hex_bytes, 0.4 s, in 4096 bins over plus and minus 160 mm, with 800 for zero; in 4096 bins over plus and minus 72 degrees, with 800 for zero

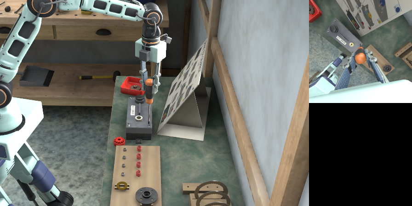R 3 802 1301, 0 100 0, 86 0 -52, 32. Base. Camera 1051, 1 56 83, 100 -3 0

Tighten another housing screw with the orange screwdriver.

81580C8078027FA294D61800800800
